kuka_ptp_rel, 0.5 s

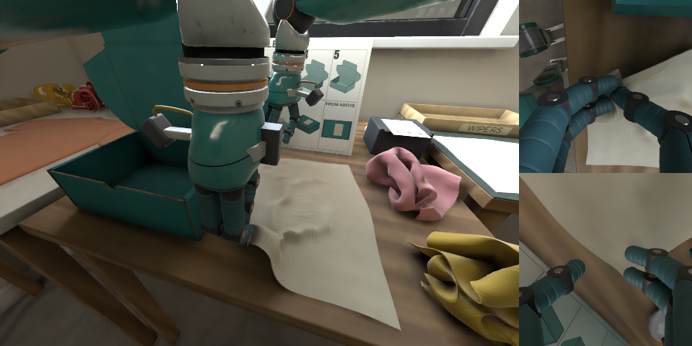R joints 94 30 -75 63 83 -78 -81, 588 -45 61, 5 5 -100, -69 72 0, 37, tips 0 -28 145, 12 26 146, -12 25 147. L joints 80 35 -69 119 -110 97 81, 336 26 64, 0 1 -100, 96 -29 0, 0, tips 0 14 144, 12 3 145, -12 2 145. Torso joints 447. Base. Head 0 35. Camera 193 0 245, 82 0 -57, 0 -100 0

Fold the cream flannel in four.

R: PTP_REL {A1 0.71, A2 -4.50, A3 -0.42, A4 -5.14, A5 0.47, A6 -1.43, A7 -16.12}
R: GRIP(44.6)
R: SET_thumb({thumb_x 0.0, thumb_y 1.1, thumb_z 0.0})
R: SET_middle({middle_x 0.0, middle_y 1.6, middle_z 0.0})
